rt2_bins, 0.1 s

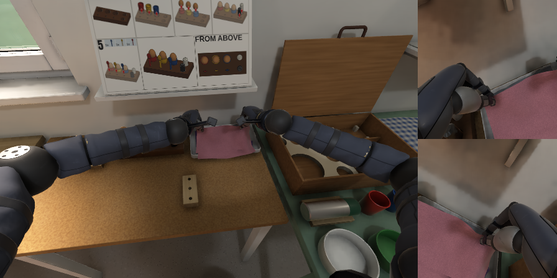R 638 -258 124, 31 14 -94, 95 -9 30, 0, tips 15 45 125, 16 58 127, 7 45 63, -10 43 56, -22 41 51. L 656 -97 125, 25 -36 -90, -95 11 -30, 0, tips 16 -44 125, 17 -57 127, 6 -45 63, -10 -43 56, -22 -42 51. Base. Head -12 46. Camera 129 -17 617, 68 -14 -72, -21 -98 0

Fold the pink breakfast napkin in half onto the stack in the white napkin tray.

0 131 128 130 128 126 130 255 128 128 128 128 128 128 128 128 128 128 128 128 128 128 128 132 128 130 128 126 128 254 128 128 128 128 128 128 128 128 128 128 128 128 128 128 128 128 128 128 128 128
